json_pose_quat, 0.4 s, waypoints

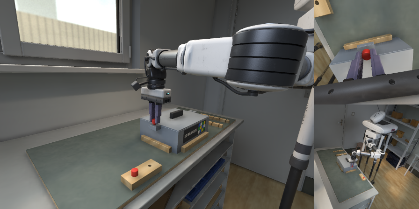R 664 105 126, 0 0 -100, 96 -29 0, 17. Base. Camera 423 621 315, 40 -89 -22, -91 -42 4
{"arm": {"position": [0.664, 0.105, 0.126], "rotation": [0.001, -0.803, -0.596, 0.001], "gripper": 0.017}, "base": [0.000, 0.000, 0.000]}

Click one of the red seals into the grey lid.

{"arm": {"position": [0.666, 0.105, 0.112], "rotation": [0.001, -0.803, -0.596, 0.000], "gripper": 0.000}}
